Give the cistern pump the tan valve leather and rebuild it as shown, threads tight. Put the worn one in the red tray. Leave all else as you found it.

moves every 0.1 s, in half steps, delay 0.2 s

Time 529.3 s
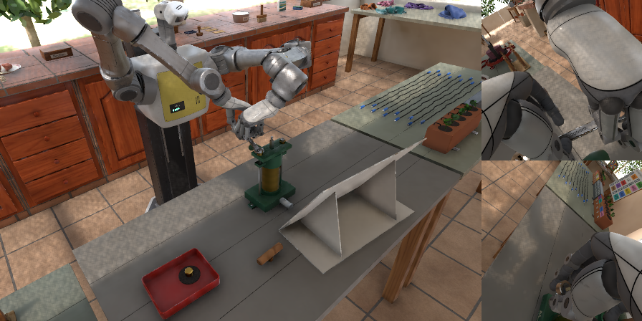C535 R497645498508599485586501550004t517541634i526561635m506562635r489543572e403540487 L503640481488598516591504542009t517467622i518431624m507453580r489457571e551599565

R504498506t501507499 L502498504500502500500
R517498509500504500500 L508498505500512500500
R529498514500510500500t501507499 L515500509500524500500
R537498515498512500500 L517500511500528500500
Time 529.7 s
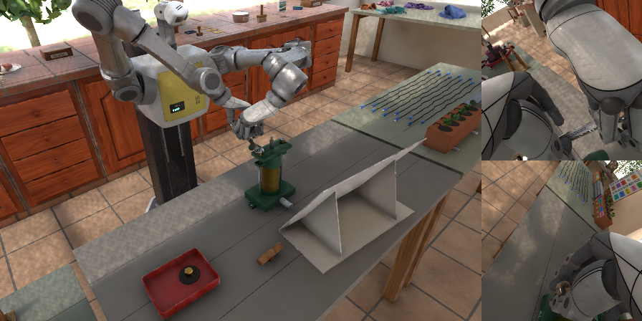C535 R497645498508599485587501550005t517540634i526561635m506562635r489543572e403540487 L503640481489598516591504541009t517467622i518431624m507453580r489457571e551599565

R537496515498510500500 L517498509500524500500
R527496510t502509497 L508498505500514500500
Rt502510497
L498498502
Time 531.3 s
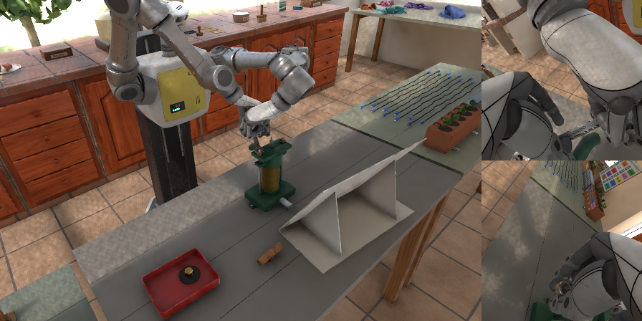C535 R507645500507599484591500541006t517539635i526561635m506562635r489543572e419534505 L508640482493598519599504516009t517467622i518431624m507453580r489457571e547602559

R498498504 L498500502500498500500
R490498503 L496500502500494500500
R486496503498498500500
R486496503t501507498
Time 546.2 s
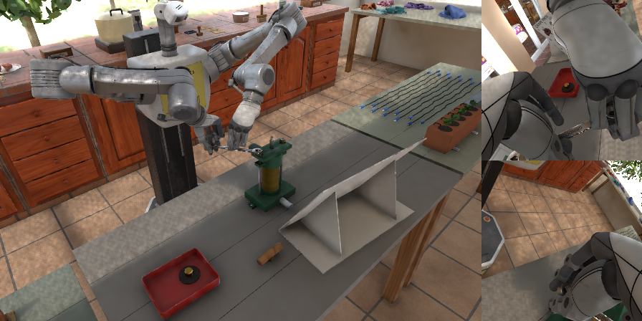C535 R473645473516599494534500594006t517539635i526561636m506561636r489543571e375577456 L491641468479598499526506596010t517468622i518431624m507453580r489457571e542569572

R505498492 L508498503
R508498495 L508498503
R510500503 L506498504
R510498505
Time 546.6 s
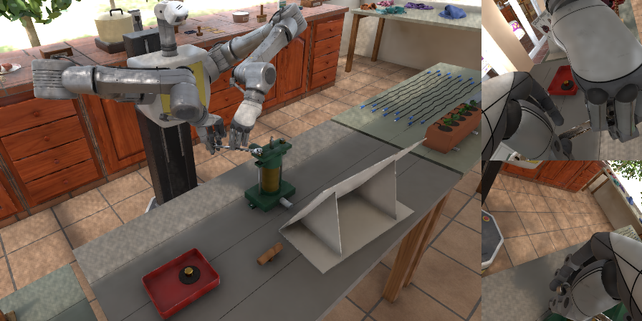C535 R474645473516599494534500594006t517539635i526562636m506561636r489543571e376577456 L492640468480598501527504596010t517468622i518431624m507453580r489457571e542570571

hold
hold
R496498502t500501500
Ri500499499
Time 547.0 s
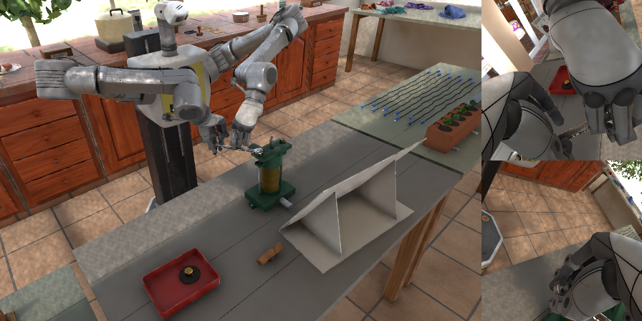C535 R476645473515599494534501594006t517539635i526562636m506561636r489543571e378577456 L493640468480598501527504596010t517468622i518431624m507453580r489457571e543570572

hold
hold
Rt500501499
Ri499499500
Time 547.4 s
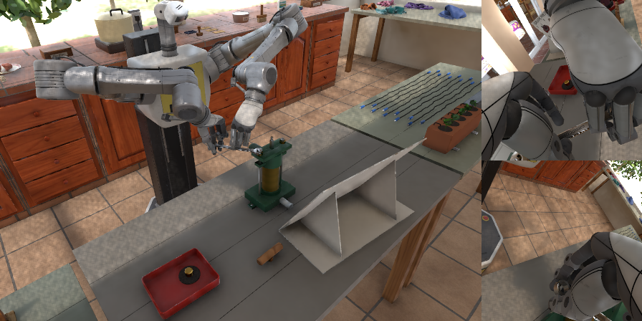C535 R475645473516599494534501594005t517540635i526561635m506561636r489543571e378577456 L493640468480598501527504596010t517468622i518431624m507453580r489457571e543570572

R501498508
R501498516500504500500e504492504 L500498504500504500500
R506498532500516500500e501482508 L503498512500514500500
R513496545500530500500e499474514 L508498521500528500500
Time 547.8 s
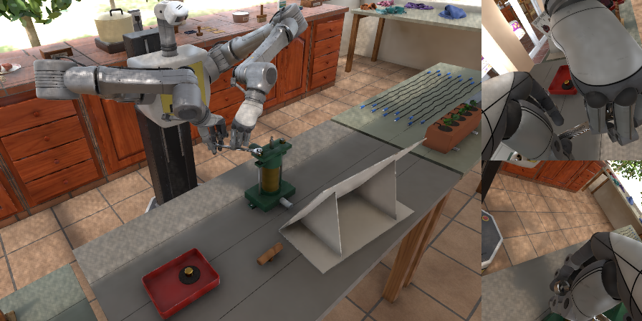C535 R476645473516599494534500594005t517540634i525561635m506561636r489543571e378577456 L493640468480598502527504596010t517468622i518431624m507453580r489457571e543570572

R513496541500526498500e501478512 L508498521500526500500
R508496523500512498500i501500500e502490506 L503498514500514500500
Rt502509498i501501500e506500500
Rt502512498
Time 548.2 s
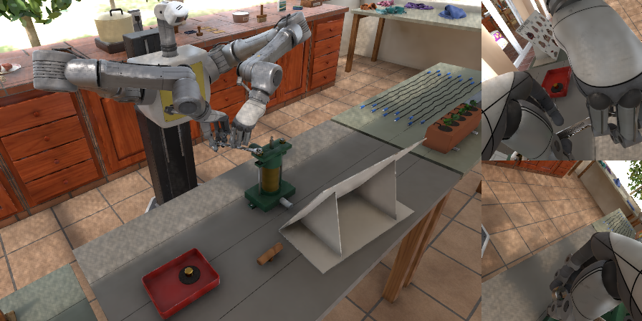C535 R478645480515599491549500587013t515531636i525560635m506561636r489543571e377573458 L494640471481598505541504591010t517468622i518431624m507453580r489457571e547577572

Rt502514498
Rt503515497
Rt503515497
Rt503516496
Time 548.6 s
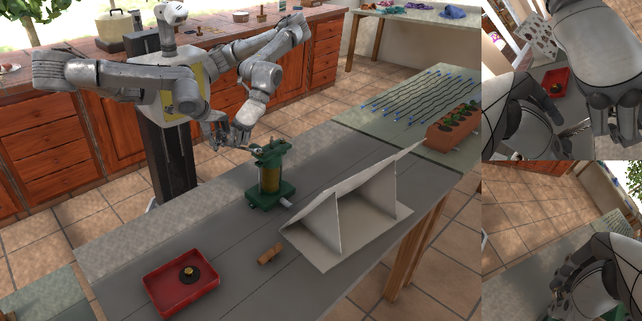C535 R478645479515599492549500587012t516533636i526561635m506561636r489543571e377572458 L494640471481598505542504591010t517468622i518431624m507453580r489457571e547577572

Rt503516496
Rt503516495 L502498506
Rt503515495
Rt503515495
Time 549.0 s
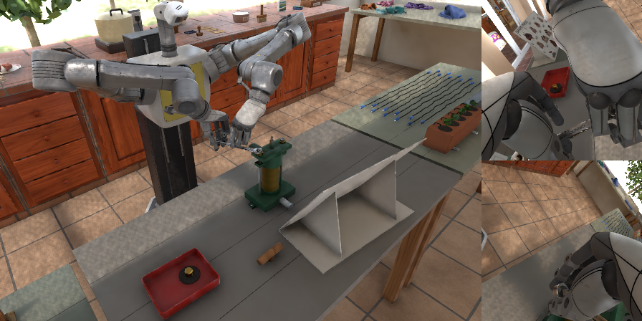C535 R478645479515599492549500587008t516537635i526561635m506561636r489543571e377572458 L494640471481598505542504591010t517468622i518431624m507453580r489457571e548577573

hold
hold
R507498517498506500500 L501496508500506500500
R512498527498514500500t502511497 L503496512500514500500
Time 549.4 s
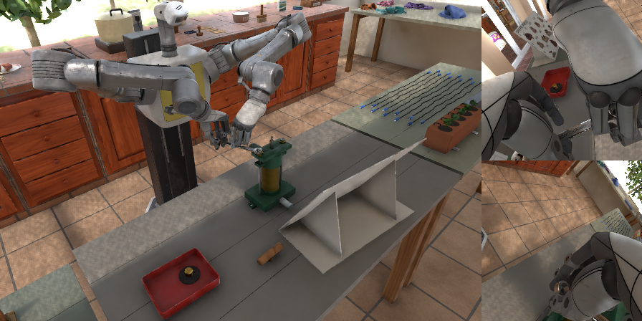C535 R478645479515599492549500587004t517541634i526561635m506561636r489543571e377572458 L494640471481598505542504591010t517468622i518431624m507453580r489457571e548577573

R517496533498518500500 L507498515500518500500
R516496531500516500500 L507498515500518500500
R512496523500510500500
L500498504500504500500
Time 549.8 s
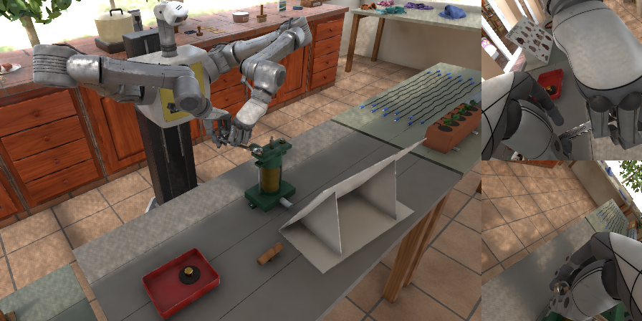C535 R480645483514599490557501582005t517540634i526561635m506561636r489543571e378570460 L495640473482598507550504586010t517468622i518431624m507453580r489457571e549580573

hold
hold
R509496517500510500500t502511497 L505498510500510500500
R516498527500518500500 L509498515500518500500e508524493
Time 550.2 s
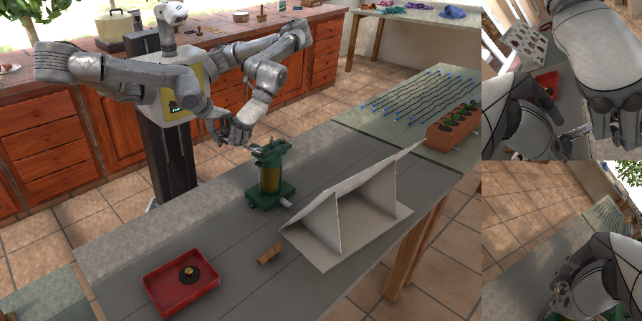C535 R480645484514599490560500580005t517540634i526561635m506561636r489543571e379568461 L495640473482598507553503585010t517468622i518431624m507453580r489457571e550582572

R521496533498522500500 L509498517498522502500e507526491
R520496531498520500500 L509498515498520502500
R516496521
R509496515t503518495
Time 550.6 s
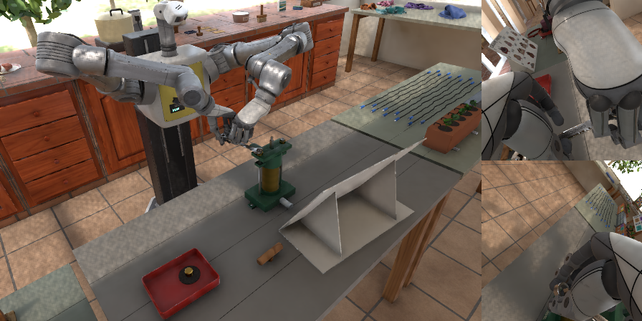C535 R483645487512599488569501572009t516536636i526561635m506561636r489543571e381564463 L496640476482598509563504578010t517468622i518431624m507453580r489457571e551585572

Rt504522494
R507496512t504523493
Rt505525492
Rt505526492
R511494517498504500500t505527491 L502498506500504500500
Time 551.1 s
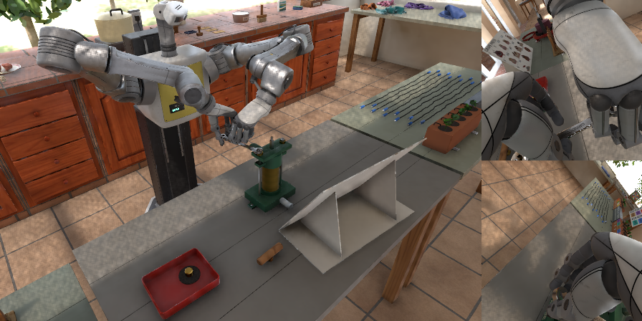C535 R483645488512599488571500570013t515532636i526561635m506561636r489543571e382561465 L497640476483598510565504576010t517468622i518431624m507453580r489457571e552587572

R520494527498508500500t505527491 L505498510500508500500
R524494530498508500500t506528490e532474520 L505498510500508500500
Rt506532489e525482512
Rt507538488
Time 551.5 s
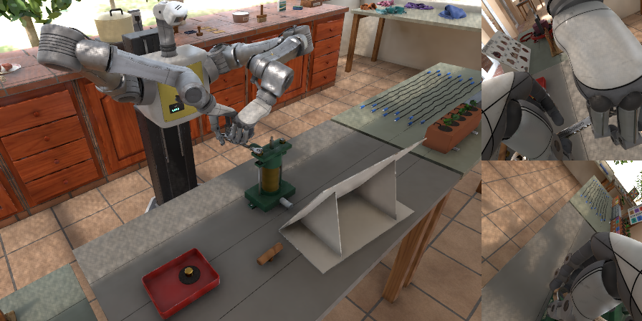C535 R484645489511599487573501568014t515531636i526561635m506561636r489543571e383559466 L497640476483598510567504574010t517468622i518431624m507453580r489457571e552588572

Rt508541487
hold
hold
Rt508540488
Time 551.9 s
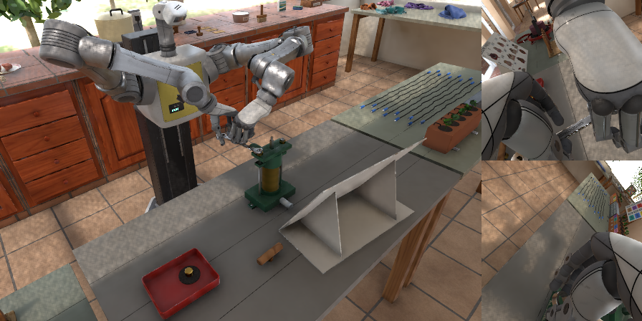C535 R485645490511599487574500567019t514527636i526561635m506561636r489543571e385557467 L497640476483598511569504573010t517468622i518431624m507453580r489457571e552588571

L507496510
hold
hold
Rt508540488 L503498508
hold
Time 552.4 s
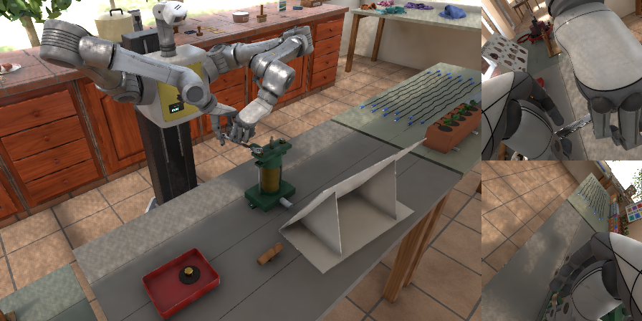C535 R485645490511599487574500567019t514526636i526561635m506561636r489543571e385557467 L497640477483598511569504573010t517468622i518431624m507453580r489457571e553588572

R513494517498498500500 L502498506500498500500
R505494508498488500500 L498498500500488500500
R494494496498476500500 L494498494500476500500
R485494487498478500500 L494496494498480500500
R485494483t506532489 L496498500
R489494491 L498500504498498500500
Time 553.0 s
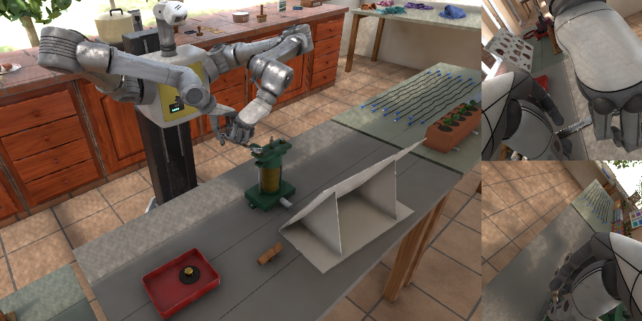C535 R484645488513598488568500573012t516533636i526561635m506561636r489543571e382563464 L497640476483598510562503578010t517468622i518431624m507453580r489457571e552586573

R492492501t503517493e496500502 L498506506
R494492504t503512494 L496508506
R496494506t502510496i499498500 L496510504
Rt501507497i499497500 L498506504
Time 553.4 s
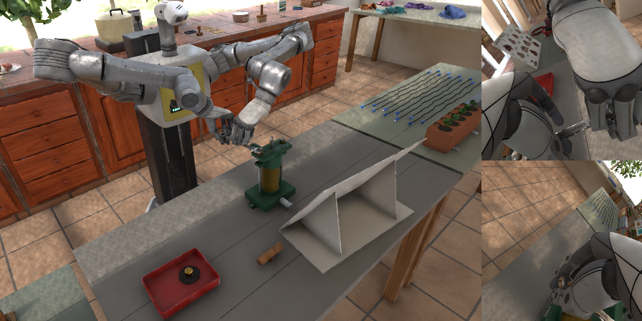C535 R481645485513598489565500576000t519551631i526563635m506561636r489543571e378566462 L497641475482598508559504581010t517468622i518431624m507453580r489457571e552585573

Rt501505498
Rt501503499
Rt500501500i499496499
Rt500499500i499496499
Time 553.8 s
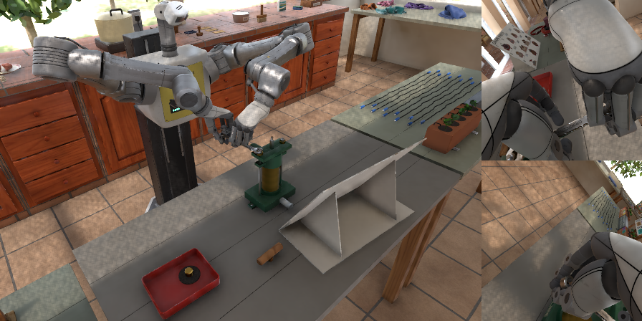C535 R480645485513598488565500576000t519551631i526563636m506561636r489543571e378566462 L496643475482598508559504581010t517468622i518431624m507453580r489457571e552586573

R498496504t500498500
Rt499497501i499496499
Rt499497501
Rt499496501i500498499 L498498500
Rt499496500 L496500498
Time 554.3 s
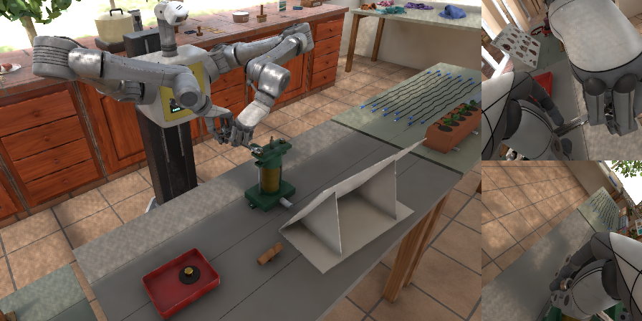C535 R480645485513598488565501576000t518547633i525560636m506561636r489543571e378566462 L496643476482598508559504581010t517468622i518431624m507453580r489457571e552586572

R498498502t499497501i501500500 L496500498
Rt499497501i501502501
L498498502
Ri500502500
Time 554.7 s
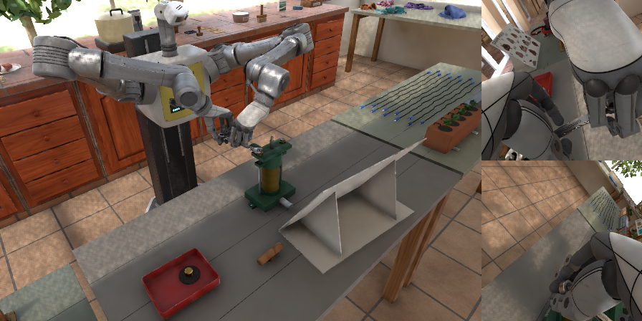C535 R480645485513598488565501576002t517542634i525558635m506561636r489543571e377566462 L495643475482598508559504581010t517468622i518431624m507453580r489457571e551586572

hold
Lt500499500i500501500
Lt501495500i501505500
hold
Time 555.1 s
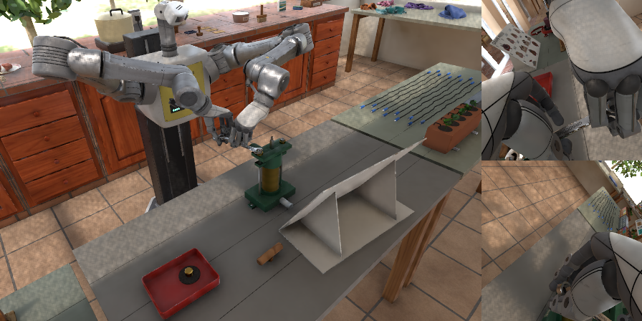C535 R480645485513598488565501576005t517540635i526561635m506561636r489543571e377566462 L495643475482598508559504581010t517468622i518431624m507453580r489457571e551586572

Lt501495500i501505500
Lt501495500i500505500
Lt501495500i500505500
Lt500499500i500501500
